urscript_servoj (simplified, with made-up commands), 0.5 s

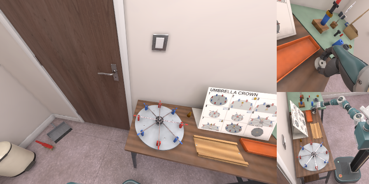R joints 70 74 -104 56 64 -38 70, 481 -701 17, 1 -1 -100, 45 -89 1, 32, tips 15 23 124, 24 70 125, 7 70 125, -10 41 65, -21 39 60. Torso joints 660. Base. Camera 131 23 639, 70 26 -67, 34 -94 0
servoj([1.2274, 1.2924, -1.8078, 0.9703, 1.1147, -0.6580, 1.2141])
rq_move(171)
set_thumb([0.015, 0.023, 0.124])
set_index([0.024, 0.070, 0.125])
set_middle([0.007, 0.070, 0.125])
set_ring([-0.010, 0.041, 0.065])
set_little([-0.021, 0.039, 0.060])
set_torso([0.660])
set_base([0.000, 0.000, 0.0000])

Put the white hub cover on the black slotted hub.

servoj([1.2297, 1.2946, -1.8058, 0.9740, 1.1143, -0.6627, 1.2122])
rq_move(207)
set_thumb([0.015, 0.030, 0.124])
set_index([0.024, 0.062, 0.125])
set_middle([0.007, 0.062, 0.125])
set_little([-0.021, 0.039, 0.059])
